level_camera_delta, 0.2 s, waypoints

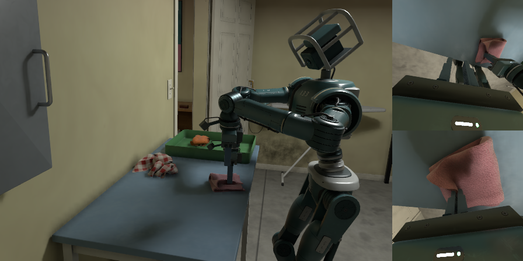R 146 528 1262, -1 98 -18, 8 18 98, 3. L 114 378 1082, 1 99 17, 8 -17 98, 26. Base. Camera 561, 0 25 97, 100 -2 0

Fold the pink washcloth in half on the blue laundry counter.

R501477508500500500499 L500500500501500500500 B500500500
